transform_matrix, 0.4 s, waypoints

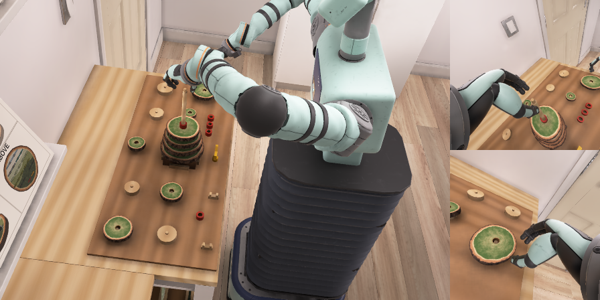R 413 -322 55, 7 34 -94, 98 -22 0, 38, tips 13 14 105, 20 65 105, 5 65 105. L 458 34 287, -14 -36 -92, -94 33 1, 38, tips 13 -14 105, 18 -64 106, 4 -64 105. Base. Camera 347 1019 1083, -2 -69 -72, -99 -8 10
right matrix: 0.203 0.977 0.071 0.413 0.916 -0.215 0.338 -0.322 0.345 -0.004 -0.939 0.055; gripper: 0.038; thumb: 0.013 0.014 0.105; index: 0.020 0.065 0.105; middle: 0.005 0.065 0.105
left matrix: -0.302 -0.943 -0.140 0.458 -0.870 0.333 -0.364 0.034 0.390 0.011 -0.921 0.287; gripper: 0.038; thumb: 0.013 -0.014 0.105; index: 0.018 -0.064 0.106; middle: 0.004 -0.064 0.105
base: 0.000 0.000 0.000

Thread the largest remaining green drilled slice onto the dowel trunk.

right matrix: 0.271 0.957 0.101 0.410 0.900 -0.289 0.326 -0.323 0.341 0.003 -0.940 0.054; thumb: 0.012 0.014 0.105; index: 0.020 0.064 0.105
left matrix: -0.227 -0.967 -0.115 0.448 -0.877 0.254 -0.408 -0.035 0.424 0.008 -0.906 0.264; middle: 0.004 -0.065 0.105
